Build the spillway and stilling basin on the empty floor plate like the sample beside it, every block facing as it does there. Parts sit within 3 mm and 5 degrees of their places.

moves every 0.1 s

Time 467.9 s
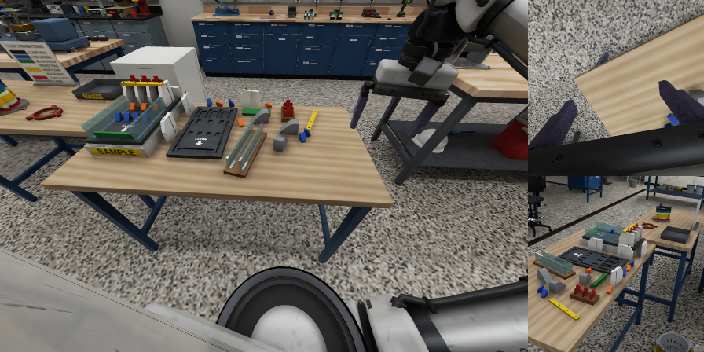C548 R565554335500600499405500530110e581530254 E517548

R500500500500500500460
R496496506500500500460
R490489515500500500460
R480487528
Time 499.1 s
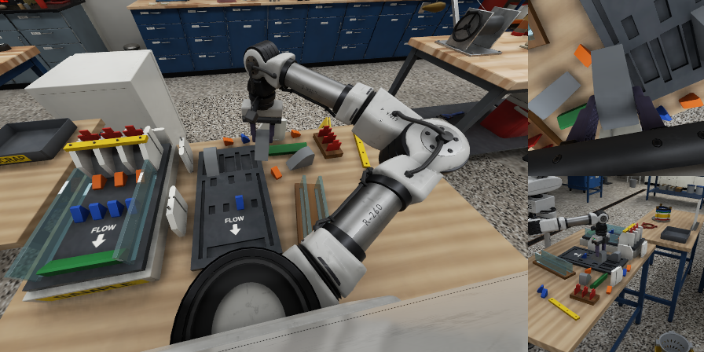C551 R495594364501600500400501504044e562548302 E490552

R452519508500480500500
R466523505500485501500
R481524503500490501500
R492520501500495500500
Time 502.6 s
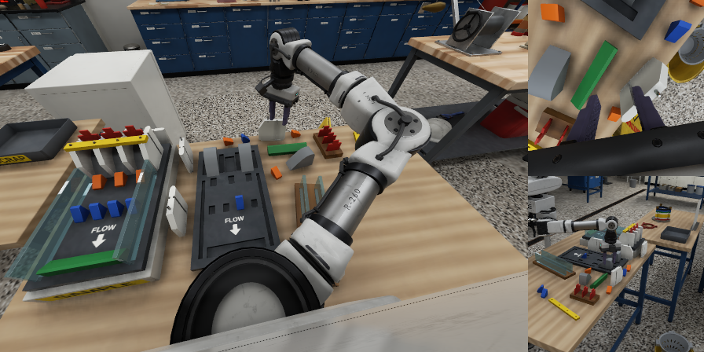C551 R515593392500600499424500565044e554548311 E490552

R547506537501538500500
R543513534500533500500
R536522530500527499500
R525529521501519499500
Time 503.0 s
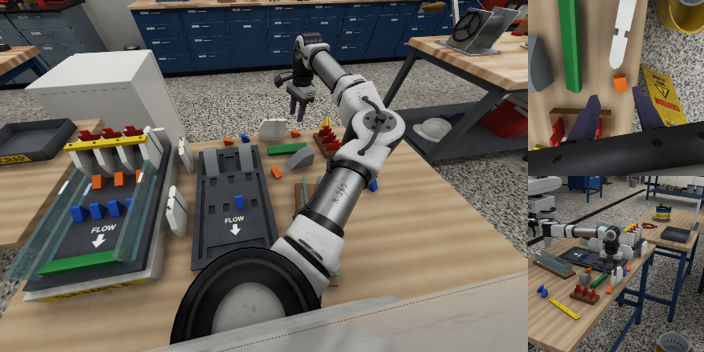C551 R532599405499600499461501592044e549552317 E490552

R511532510501510499500
R503528502
R500520500
R499512500
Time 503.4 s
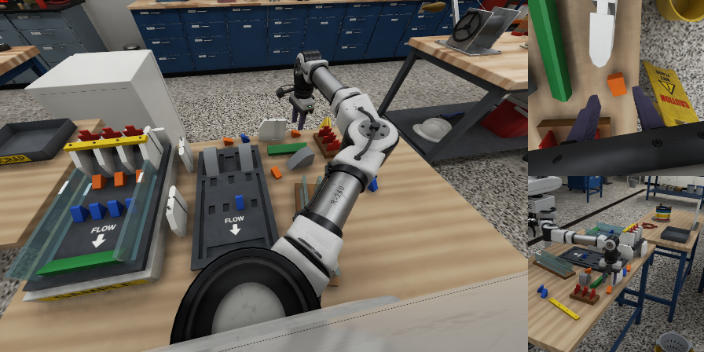C551 R534610406500600500466500594044e550557318 E490552

R499505500
R500501500
hold
hold
R500508501500499500500
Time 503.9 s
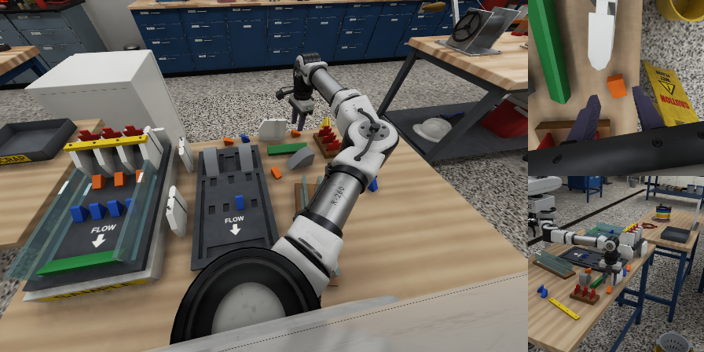C551 R534611406500600500465500594044e550558318 E490552

R499516501
R499521501500499500500
R500520500
R500515500
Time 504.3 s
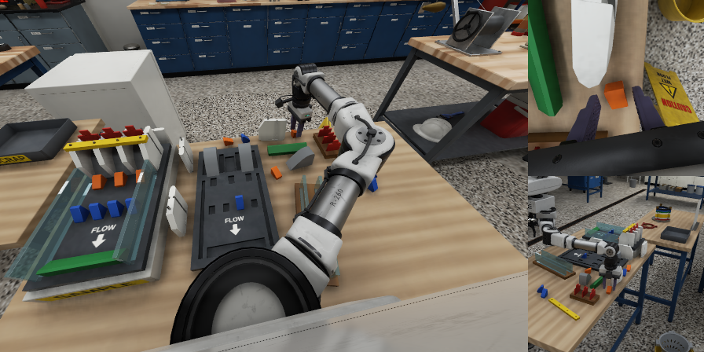C551 R534619406500600500464500593044e550561318 E490552

R500510500
R500505500
R500502500
hold
R500500500500500500460
R500500500500500500460
R500500500500500500460
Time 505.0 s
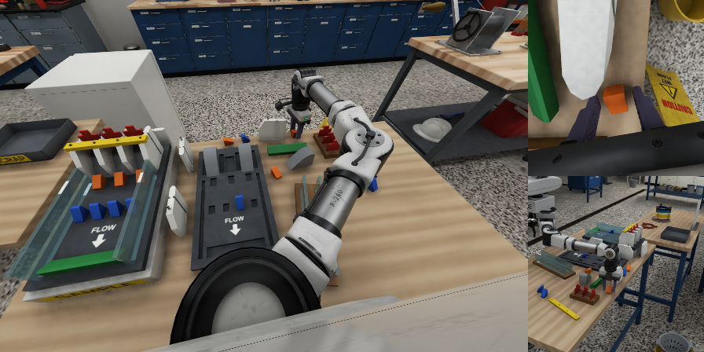C551 R534621407500600500464500593044e551563318 E490552

hold
hold
R500500500500500500469
hold
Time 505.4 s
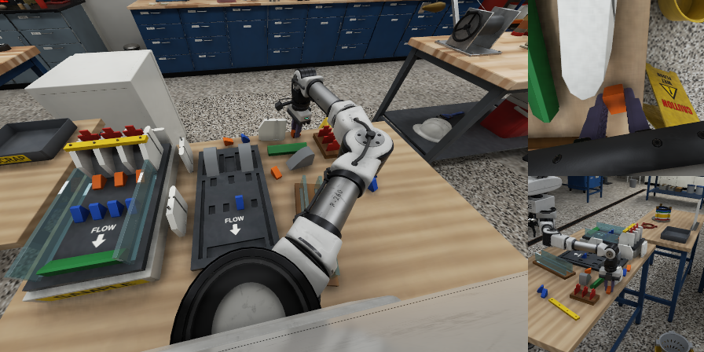C551 R534621407500600500464500593023e551563318 E490552

hold
R500497500
R500491500
R500487500
R500487500
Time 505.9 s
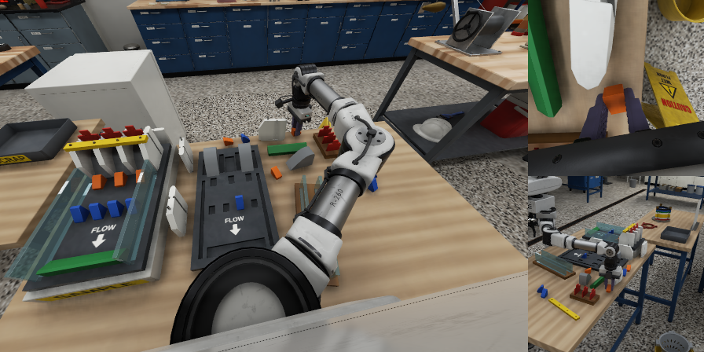C551 R534618407500600500464500593023e550561318 E490552

R500491500
R500495500
hold
hold
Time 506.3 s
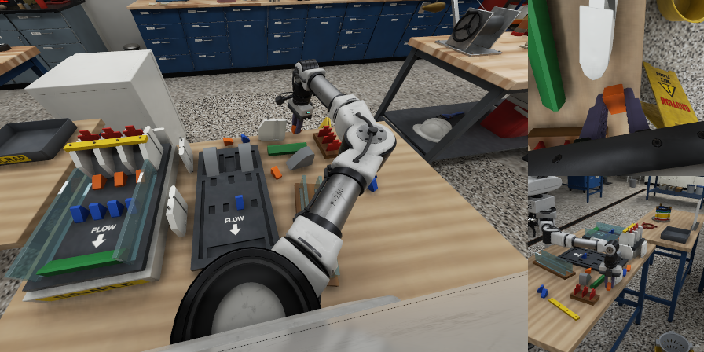C551 R534615406500600500464500593023e550560318 E490552

hold
R500487500
R500472500
R499455499500501500500
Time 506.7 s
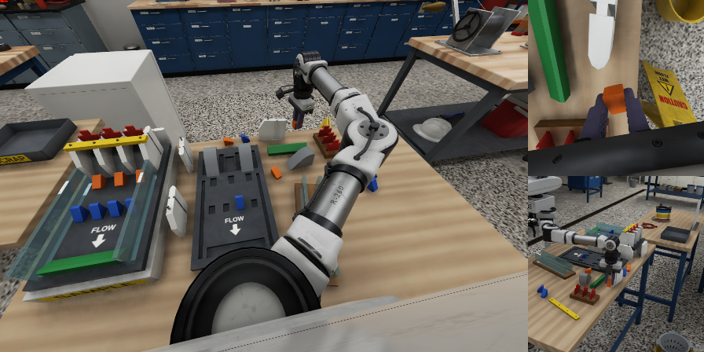C551 R534607406500600500464500593023e550557318 E490552

R497448496500504500500
R484457481500514500500
R472473464500526500500
R465487454499534501500
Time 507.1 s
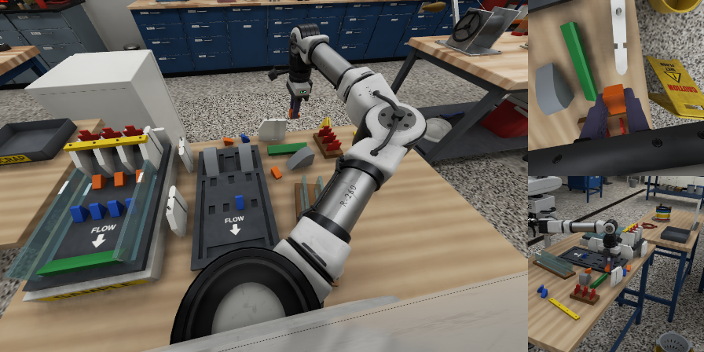C551 R525591396501600501491499600023e552547313 E490552

R463496451499539501500
R462500453499542501500
R463501454499542501500e512488480
R465501455499542501500e510493484
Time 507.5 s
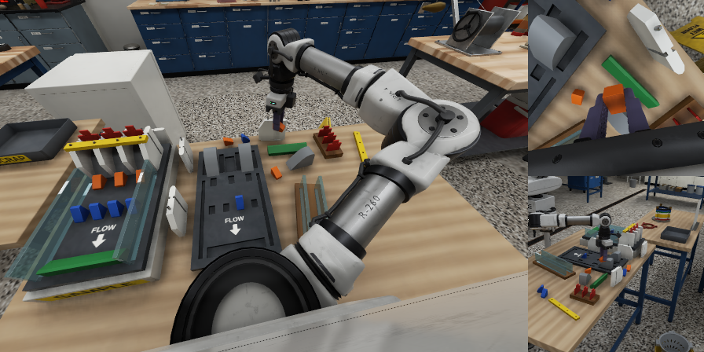C551 R509591376500600500549500587023e559541302 E490552

R465501455499542501500e509499488
R463500454499542501500e507500491
R462501452499542501500e506505496
R462506451500538500500e503500497
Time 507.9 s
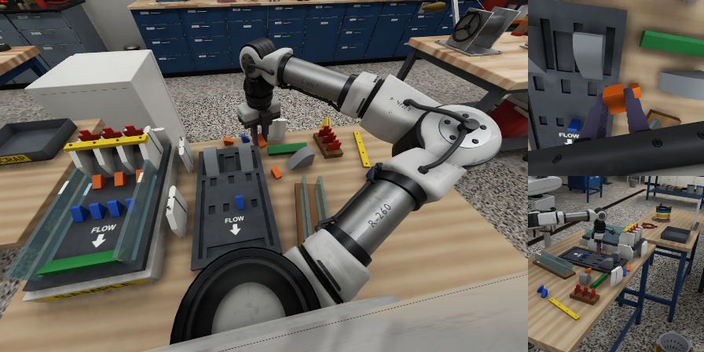C551 R493591357500600500591500542023e562540298 E490552

R465514455499533500500e501503501
R476529470499521501500e503518507
R489542487499510501500e505527509
R496543497500504501500
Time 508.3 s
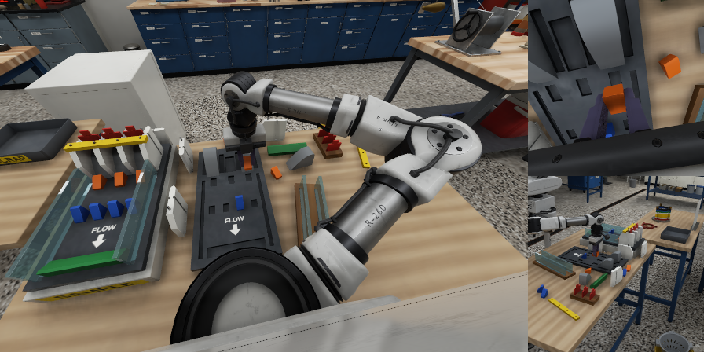C551 R485605346500600499599500517023e563546300 E490552

R499534499
R500522500
R500513500
R499507500
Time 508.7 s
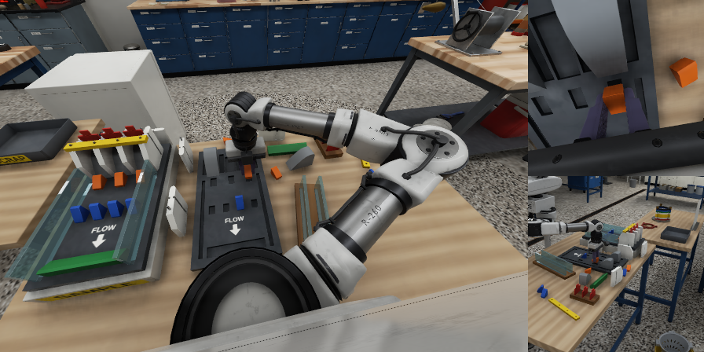C551 R485614346500600500599500517023e564551301 E490552

R500503500
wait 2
R500500500
hold
R500501500
R500503500
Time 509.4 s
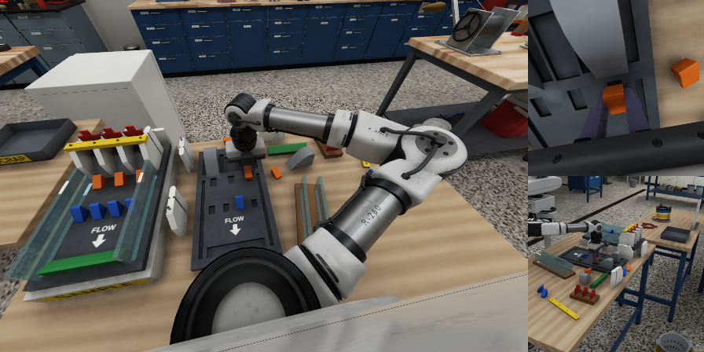C551 R485614346500600500599500517023e564551302 E490552

R500505501499500499500
R500506501
R500506500
R500506500
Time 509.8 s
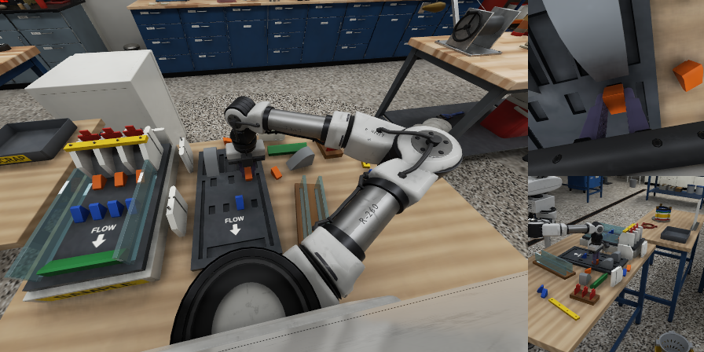C551 R485617346501600499599499517023e563552303 E490552

R500506500
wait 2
R500501500500500500510
R500501500500500500509
hold
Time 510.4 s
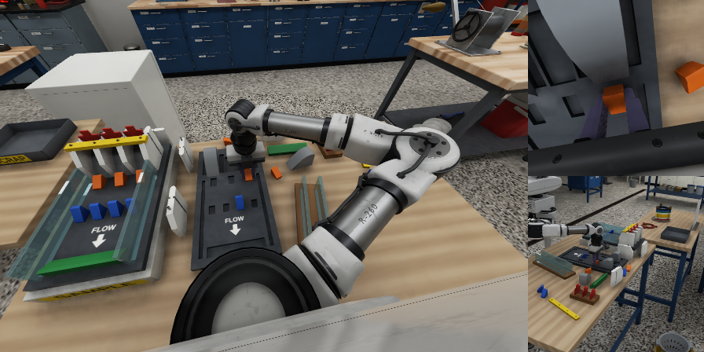C551 R485618346501600499599499517023e563553303 E490552

hold
hold
hold
R500497500
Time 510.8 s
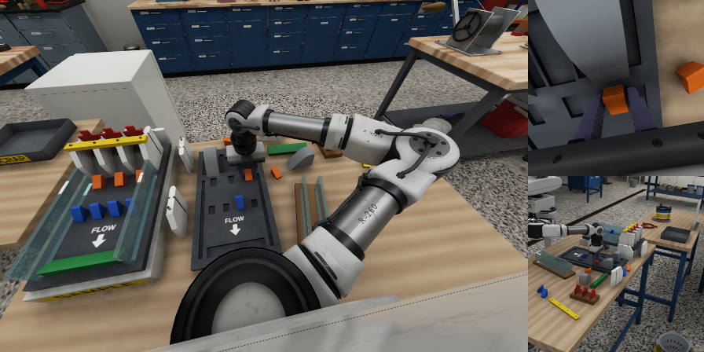C551 R485618346501600499599499517032e563553303 E490552

R500487500
R503476501500498500512
R516471503500491500500
R532471506500484500500
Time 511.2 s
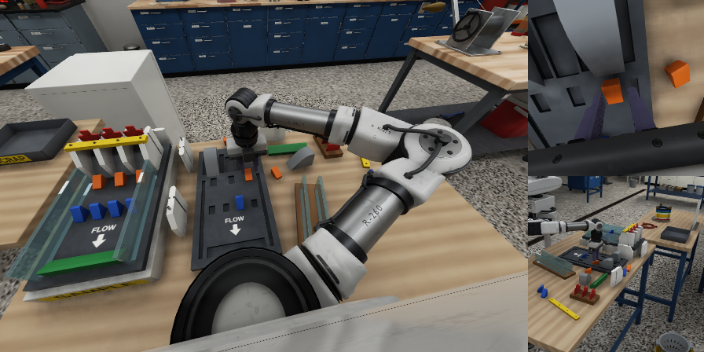C551 R488610347501600500597499522032e564549300 E490552

R542482508500480500500
R544495509500479501500
R538505508500483500500
R529510505500488500500
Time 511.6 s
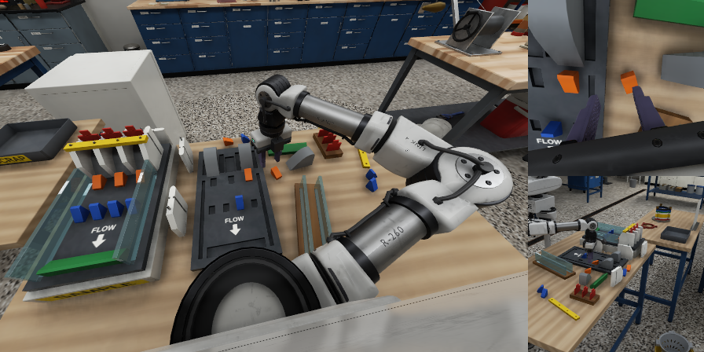C551 R505606350500600500587501549044e572553289 E490552

R515513503501494500500
R505512501501498500500
R501507500500499499500
R500502500
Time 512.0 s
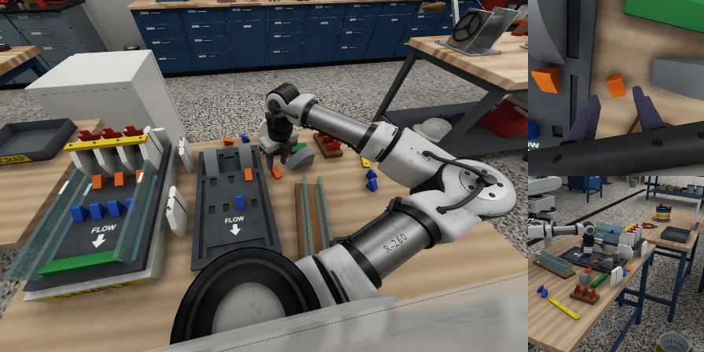C551 R509610351500600500584500554044e574556287 E490552

hold
hold
R500509500
R500517500500499500500
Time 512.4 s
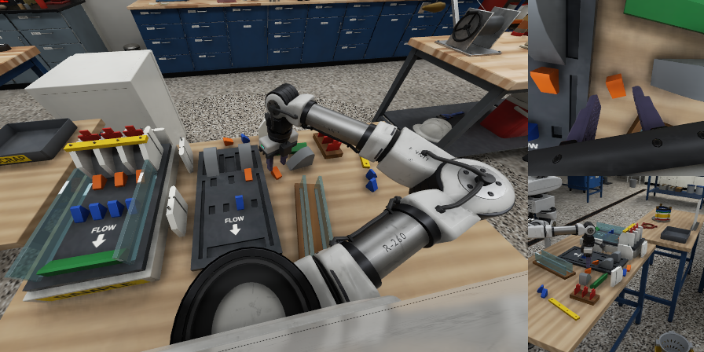C551 R509612351500600500584500554044e574556288 E490552

R500521500
R500519500
R500515500
R499511500
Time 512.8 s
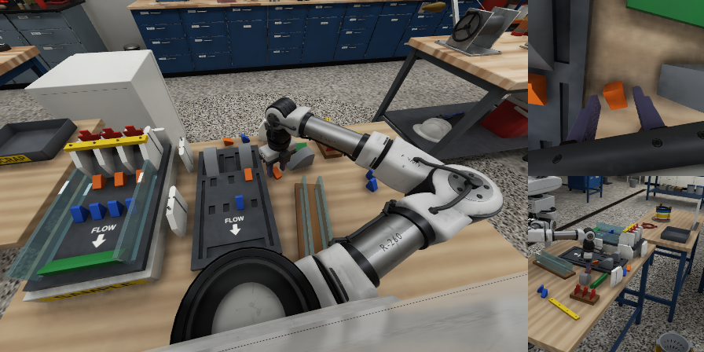C551 R509620351500600500584500555044e574560288 E490552

R500506500
R500502500
hold
R500500500500500500460
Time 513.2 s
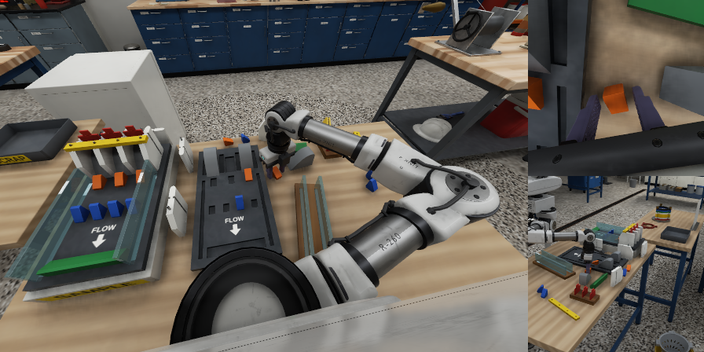C551 R509621351500600500584500555044e574561288 E490552

R500500500500500500460
R500500500500500500460
R500500500500500500464
hold
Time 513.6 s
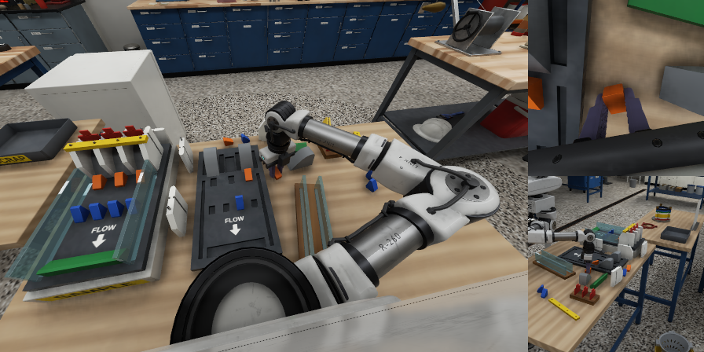C551 R509621351500600500584500555023e574561288 E490552

hold
R500499500
R500494500
R500489500
R500487500e500499500
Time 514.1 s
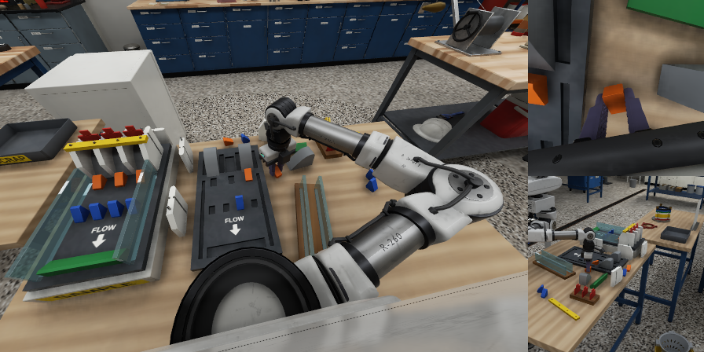C551 R509618351500600500584500555023e574560288 E490552

R500488500e500499500
R500493500e500496499
Re500497499
hold
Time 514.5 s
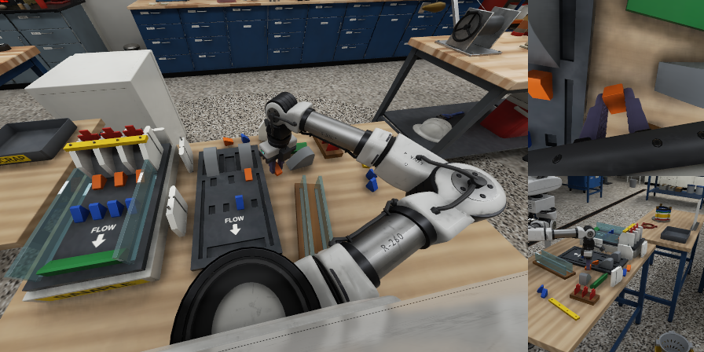C551 R509616351500600500584500555023e574559288 E490552

hold
R496488500500502500500
R490476498500505500500
R474472494500509500500
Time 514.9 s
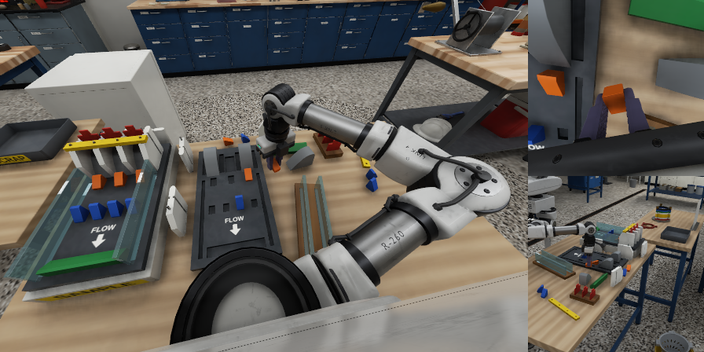C551 R506609350500600500587500550023e573556289 E490552

R457476491500513500500
R445485490500516500500
R441495489500517501500
R445504489499515501500
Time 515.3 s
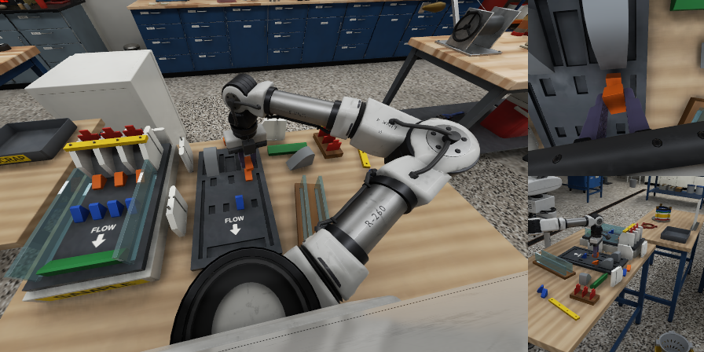C551 R483604346500600500596500529023e563547300 E490552

R453511490499513501500
R466517493500509501500
R480520496500506500500
R491517498500503500500
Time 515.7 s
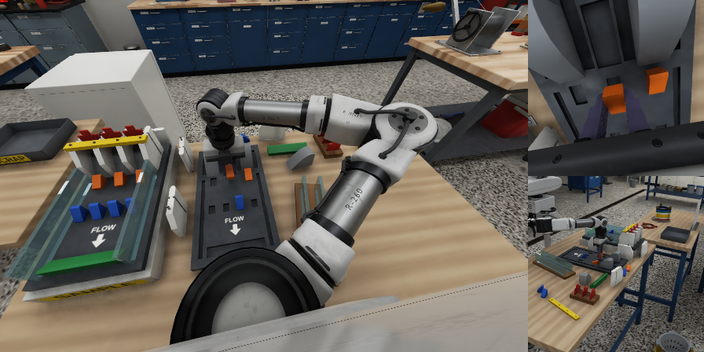C551 R470611344500600500599500517023e554546310 E490552

R497512500
R500506500
R501503500
hold
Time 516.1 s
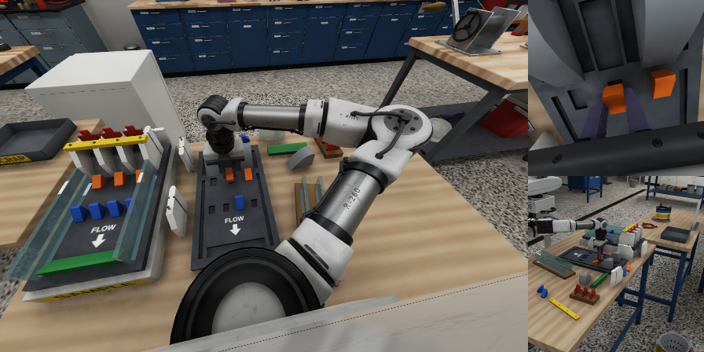C551 R470614343500600500599500517023e554547311 E490552

hold
hold
R500503500
R500506501
R500506501
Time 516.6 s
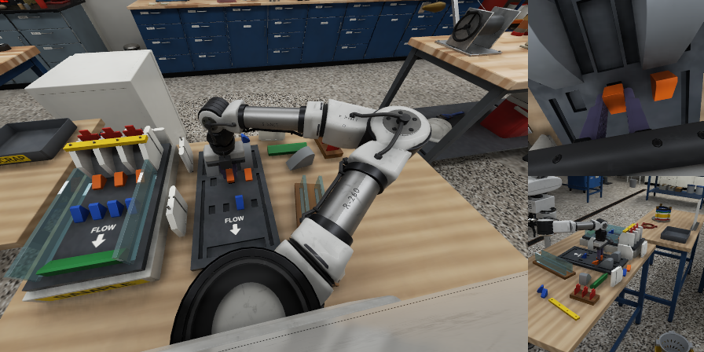C551 R470616344500600500599500517023e554548311 E490552

R500505500
R500506500
R500506500
R500504500499500500500
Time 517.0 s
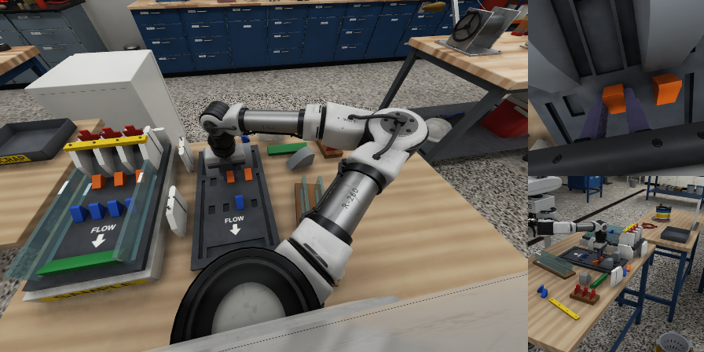C551 R470618344500600500599500517023e554549312 E490552

R500501500
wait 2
R500500500500500500510
R500500500500500500509
hold
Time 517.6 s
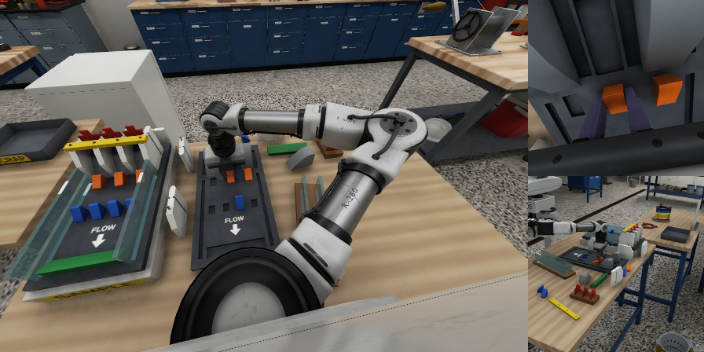C551 R470618344500600499599500517032e554549312 E490552

hold
hold
hold
R500493500500501500500e500500500
R501479500
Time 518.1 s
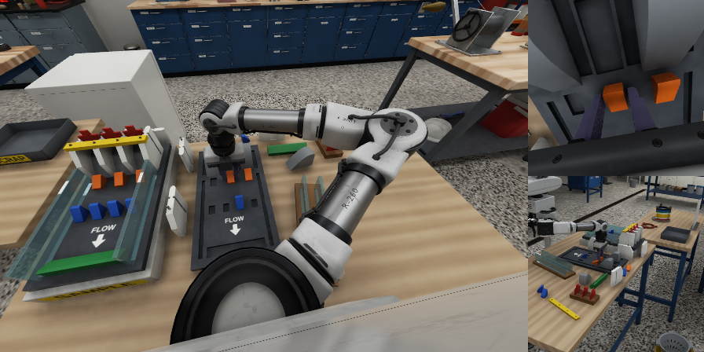C551 R470616344500600499599500516032e554550312 E490552

R508465502500507500532
R520455506500517500500
R534458511500526500500
R548469516500532500500e523493470
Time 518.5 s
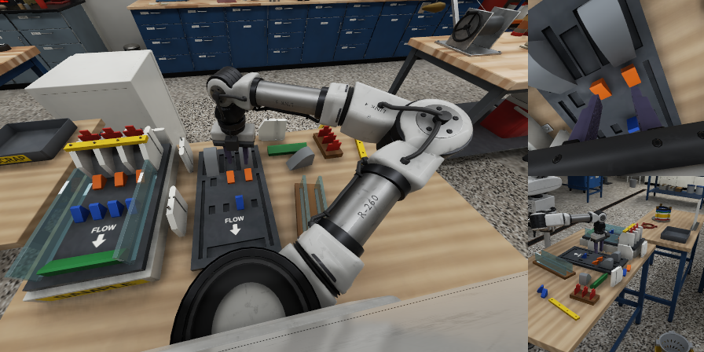C551 R481599347500600500599500487047e558541304 E490552

R557481520500536500500e526508472
R561491522500539500500e524507471
R562497521500540500500e519500471
R562500521500540500500
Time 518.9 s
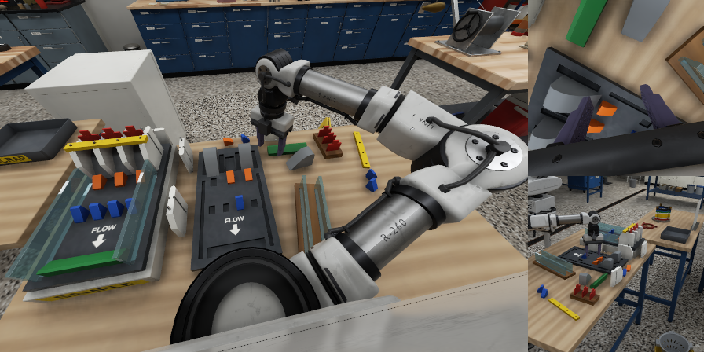C551 R507595356499600500576500435064e568543291 E490552

R561502521500537500500
R558504520500532499500
R550507517500526499500
R539511513500519499500
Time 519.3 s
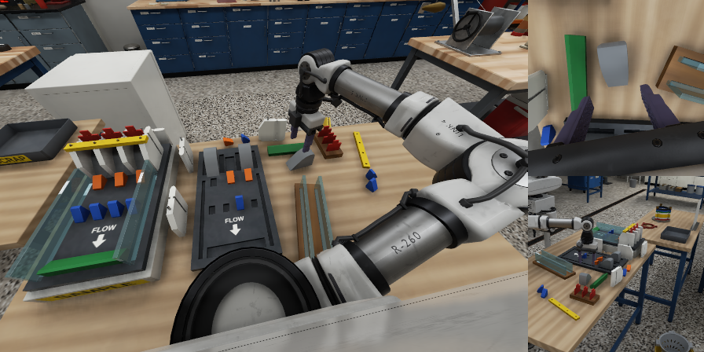C551 R531597363500600500539500408064e572543284 E490552

R526513509500511500500
R512514505501505500500
R504511501
R500505500500500499500
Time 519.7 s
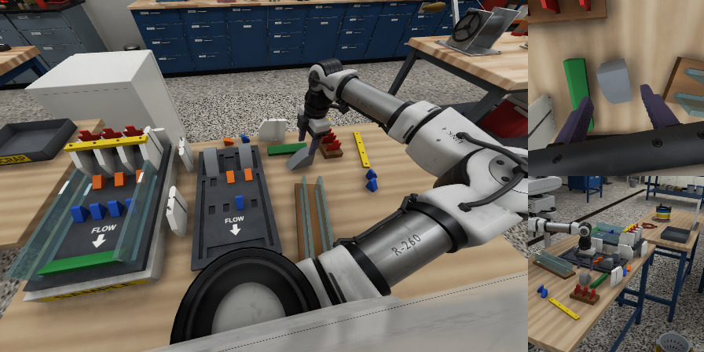C551 R536602365500600500532500405064e573545282 E490552

hold
R499500500500500500500
hold
R500505499
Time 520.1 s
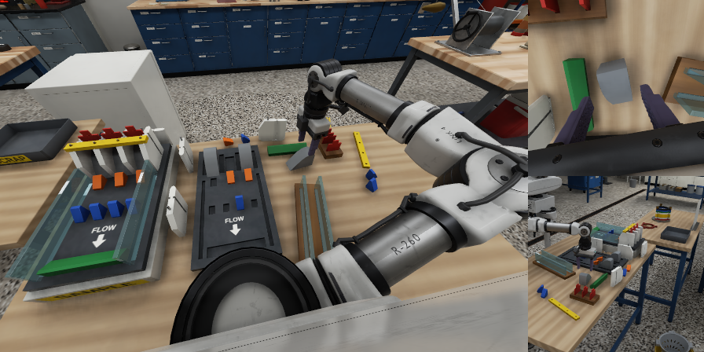C551 R535602365500600500532500405064e573545283 E490552

R499514499
R499521499
R500523500
R500520500
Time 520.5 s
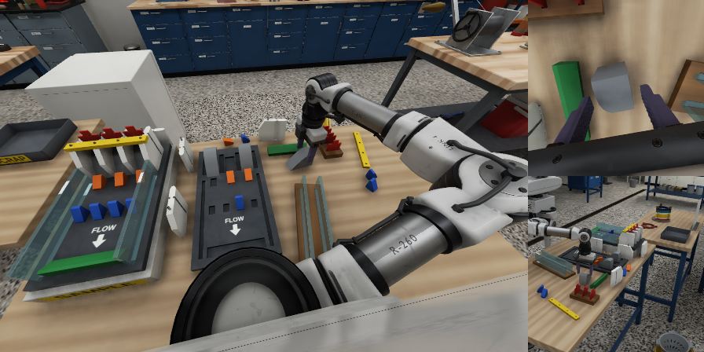C551 R535611365500600500532500405064e574549283 E490552

R500515500
R500509500
R500504500
hold
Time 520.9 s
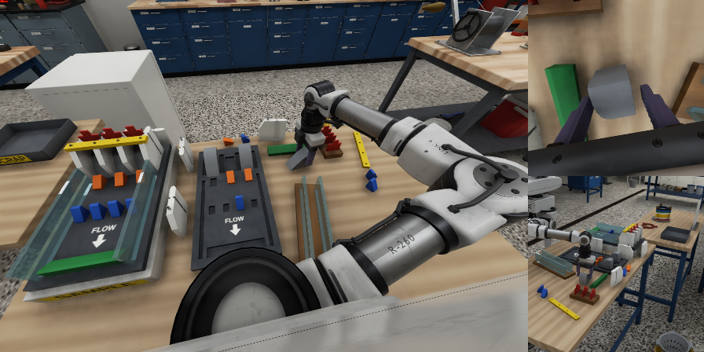C551 R535615365500600500532500405064e574551283 E490552

R500500500500500500460
R500500500500500500460
R500500500500500500460
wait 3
R500500500500500500460
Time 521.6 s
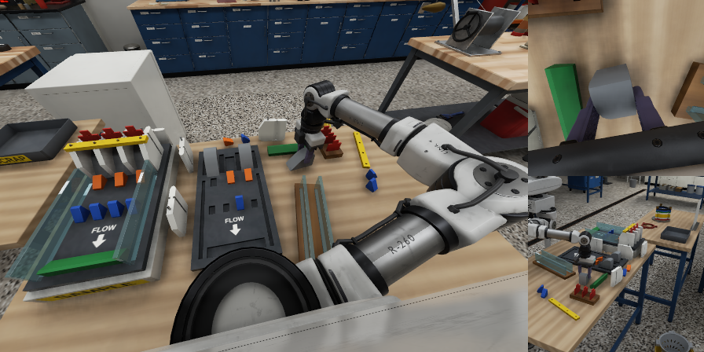C551 R535615365500600500532500405044e574551283 E490552

R500500500500500500460
R500499500500500500490
R500494500500500500490
R500489500500500500490
R500486500
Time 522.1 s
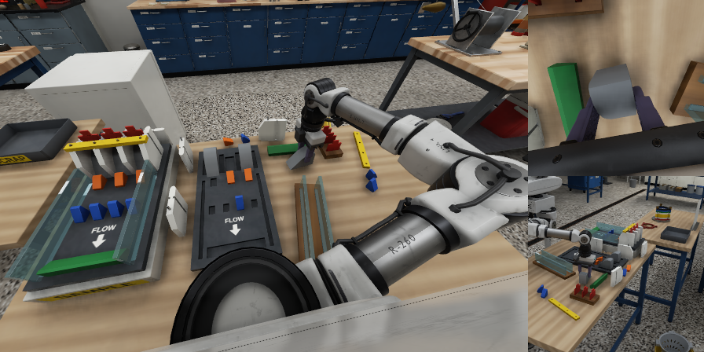C551 R535612365500600500533500405044e574549283 E490552

R500487500
R500491500
hold
hold
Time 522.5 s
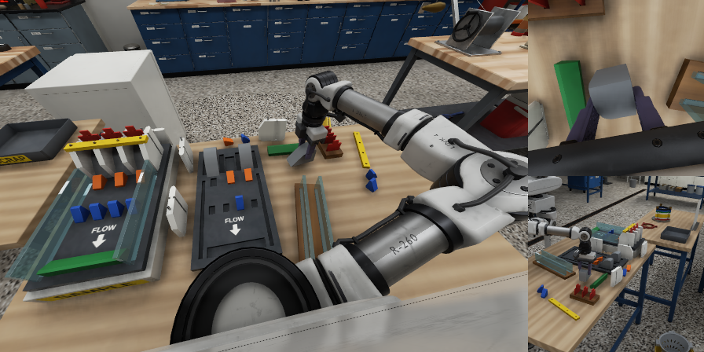C551 R535609365500600500532500405044e573548283 E490552

R500500500
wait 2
R500485500
R499469500e497490499
R491457499500496500500
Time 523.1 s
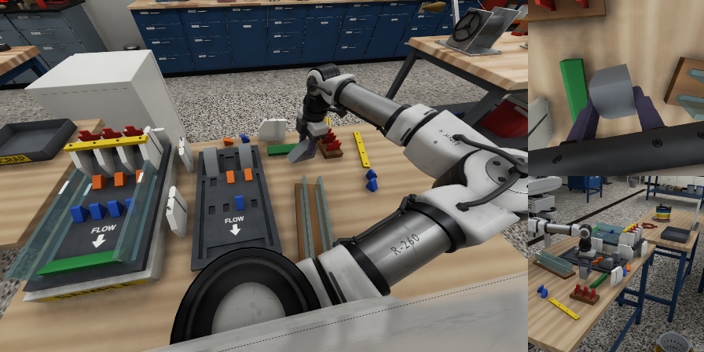C551 R535603365500600500532500405044e573546283 E490552

R480455499500489500500
R460468499500478500500
R442486499500469500500
R435497498500462500500
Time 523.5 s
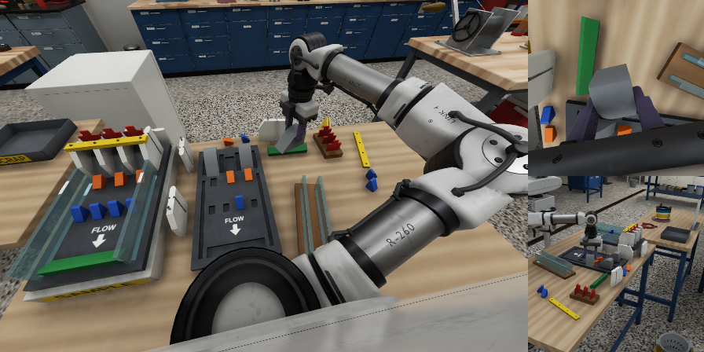C551 R519589365500600500559500419044e568540289 E490552

R434499498500458500500
R435499498500457500500
R435500498500457500500
R435500498501459501500
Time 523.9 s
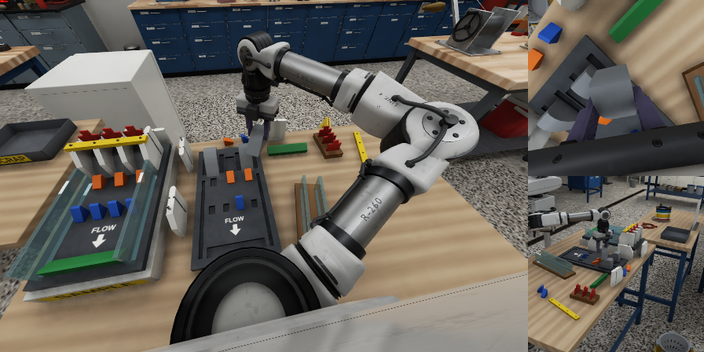C551 R491589364500600500596500471044e557542305 E490552

R437502498501463501500e467510536
R448514499500472500500
R461527499500481500500
R480533500500491501500
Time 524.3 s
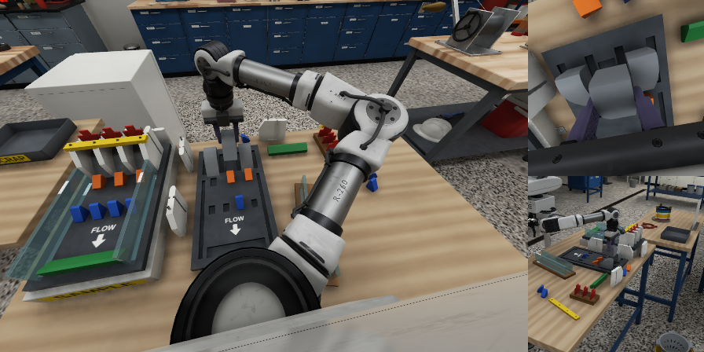C551 R468595364500600500599500514044e545547318 E490552

R494532500
R501524500
R501515500500500500500
R501507500
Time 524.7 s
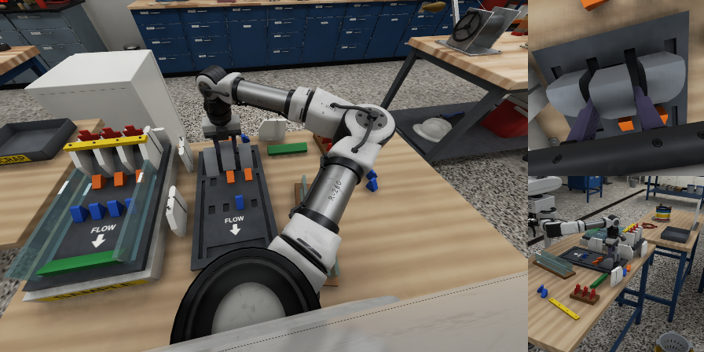C551 R466606364499600500599501517044e545552320 E490552

R500503500
hold
hold
hold
R500501500
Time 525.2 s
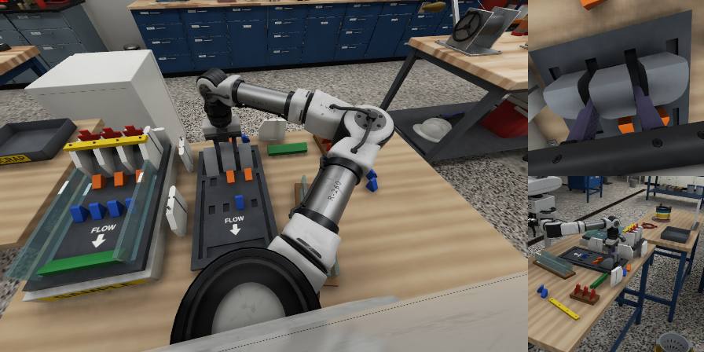C551 R466607364500600500599500517044e545552320 E490552

R500504500
R500506500
R500506501
R500505500
